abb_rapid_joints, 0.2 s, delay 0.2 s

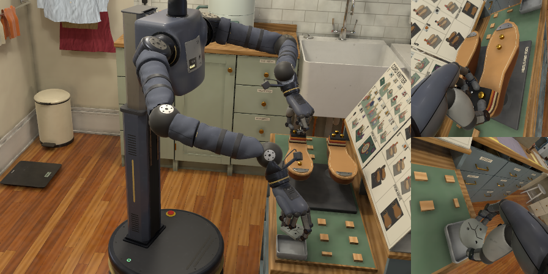R joints 61 54 -69 67 48 -53 50, 662 -475 84, 0 0 -100, 89 -46 0, 54, tips 14 11 124, 23 80 126, 6 80 125, -10 43 56, -22 42 51. L joints 79 22 -88 101 50 -66 54, 542 -36 168, 0 0 -100, -86 51 0, 11, tips 18 -28 107, 18 -64 108, 6 -44 64, -10 -43 57, -22 -41 51. Torso joints 709. Base. Camera 877 -1618 923, -36 82 -44, 91 41 3
T_ROB_R: MoveAbsJ [61.3,53.6,-69.4,66.6,48.0,-53.5,50.0], vmax, fine, tool0;
T_ROB_R: g_MoveTo 54.4;
T_ROB_R: Set_thumb [14.4,10.6,124.5];
T_ROB_R: Set_index [23.4,80.1,125.6];
T_ROB_R: Set_middle [5.8,79.9,125.0];
T_ROB_R: Set_ring [-10.1,43.1,55.9];
T_ROB_R: Set_little [-21.8,41.7,51.4];
T_ROB_L: MoveAbsJ [78.8,22.1,-88.1,100.6,50.1,-65.6,54.3], vmax, fine, tool0;
T_ROB_L: g_MoveTo 11.4;
T_ROB_L: Set_thumb [17.8,-27.7,106.8];
T_ROB_L: Set_index [17.9,-64.0,108.4];
T_ROB_L: Set_middle [6.5,-44.3,64.2];
T_ROB_L: Set_ring [-9.9,-42.5,57.0];
T_ROB_L: Set_little [-22.0,-41.5,51.5];
Set_torso [709.1];
Set_base [0.0,0.0,0.0];

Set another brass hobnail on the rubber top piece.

T_ROB_R: g_MoveTo 39.9;
T_ROB_R: Set_thumb [15.4,36.5,120.5];
T_ROB_R: Set_index [22.5,69.7,124.5];
T_ROB_R: Set_middle [5.6,67.7,122.0];
T_ROB_R: Set_ring [-10.4,42.5,56.0];
T_ROB_R: Set_little [-21.1,40.8,52.1];
T_ROB_L: MoveAbsJ [79.0,22.0,-87.9,100.6,50.4,-65.8,54.2], vmax, fine, tool0;
T_ROB_L: g_MoveTo 12.9;
T_ROB_L: Set_thumb [17.8,-26.3,107.0];
T_ROB_L: Set_index [17.8,-66.5,107.3];
T_ROB_L: Set_middle [6.5,-43.2,73.1];
T_ROB_L: Set_ring [-9.9,-39.5,63.3];
T_ROB_L: Set_little [-21.2,-39.7,58.4];
Set_base [0.1,0.0,0.0];
